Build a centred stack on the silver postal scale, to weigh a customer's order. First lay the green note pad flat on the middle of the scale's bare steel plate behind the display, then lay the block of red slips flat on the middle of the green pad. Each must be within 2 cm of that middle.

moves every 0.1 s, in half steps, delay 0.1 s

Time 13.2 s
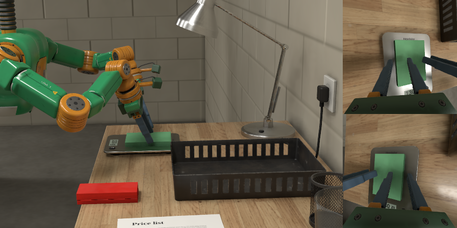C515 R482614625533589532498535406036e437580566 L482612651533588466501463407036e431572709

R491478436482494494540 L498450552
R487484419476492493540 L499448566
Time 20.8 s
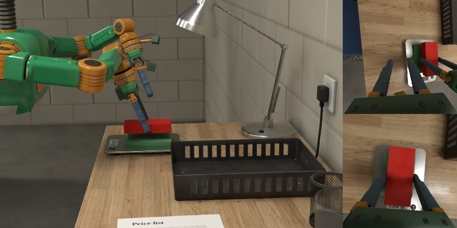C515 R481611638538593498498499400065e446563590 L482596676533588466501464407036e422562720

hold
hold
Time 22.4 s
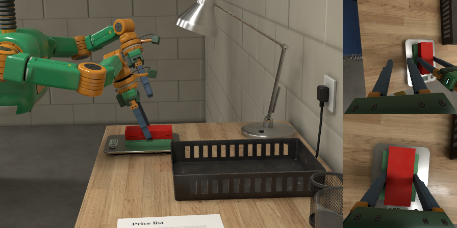C515 R482617638538593499498499400065e445565590 L482595675533588466501464407036e422562720

R497506497500500500515
hold
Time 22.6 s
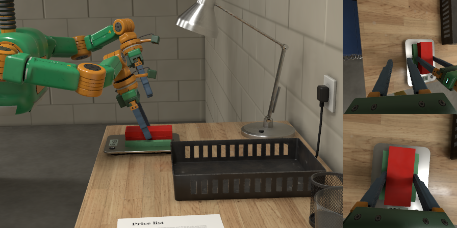C515 R482617638538593499498500400066e445566590 L482595675533588466501464407036e422562720

hold
R498500499
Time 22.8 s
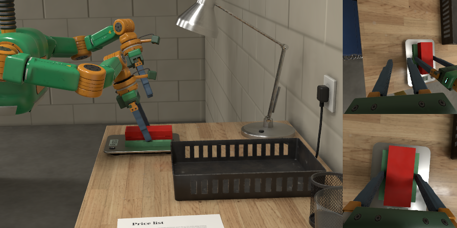C515 R482618638538593499498499400080e445566590 L482596675533588466501463407036e422562720

hold
R496492499
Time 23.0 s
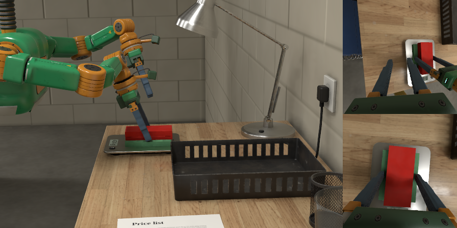C515 R482618638538593499498499400080e445566590 L482595675533588466501464407036e422562720

R491484498
R485470497
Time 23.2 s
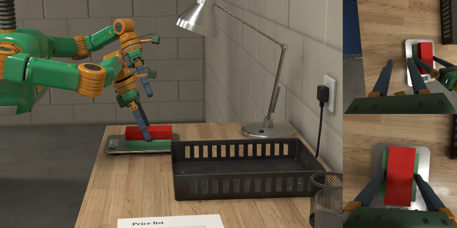C515 R481616638538593499498500400080e445565590 L482595675533588466501463407036e422562720

R481456496
R477444497
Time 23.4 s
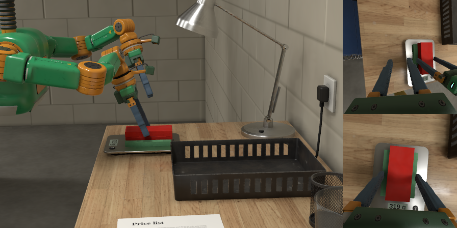C515 R479611638538593499498500400080e446563589 L482595675533588466501463407036e422562720

R473436498e505462505
R469430499e505446503
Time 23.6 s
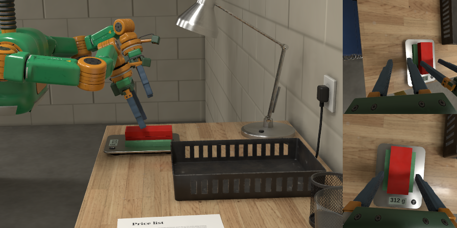C515 R477604638538592499498500400080e446559589 L482595675533588466501463407036e422562720

R469426499e502432501 Le502496500
R470430497e498428500
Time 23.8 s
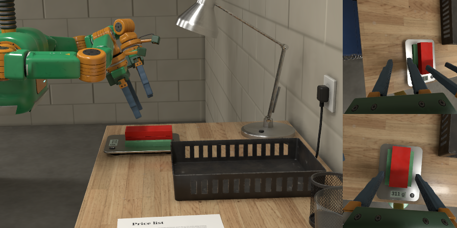C515 R473596639538592499498500400080e446552589 L482596675533588466501464407036e422562720

R472442496e494436499
R483466498e495462503
